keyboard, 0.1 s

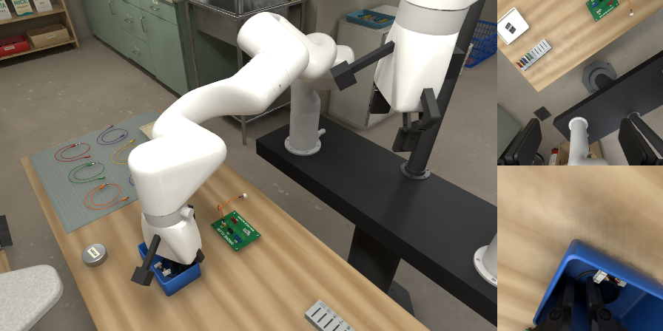R -160 597 430, 0 100 0, -92 0 40, 15. L 206 297 455, -5 100 5, -7 -5 100, 89. Camera 626, -2 63 78, 100 4 0

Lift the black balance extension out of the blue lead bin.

R> x8
